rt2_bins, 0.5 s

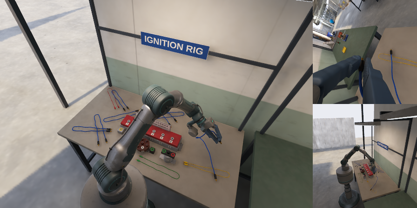R 321 -571 285, -46 -69 -56, 9 59 -80, 12. Base. Camera -274 -226 1179, 70 4 -71, 7 -100 2

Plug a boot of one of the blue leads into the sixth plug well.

0 149 169 109 122 73 84 255 128 128 128
